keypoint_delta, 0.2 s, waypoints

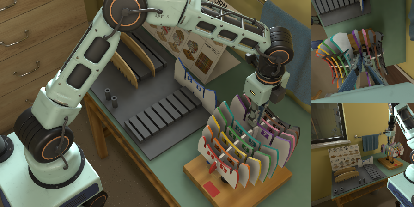R 267 925 648, 1 100 0, 80 0 60, 5. Base. Camera 1195, -1 80 61, 100 1 0

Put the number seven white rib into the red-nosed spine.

R500497500488500491512500509
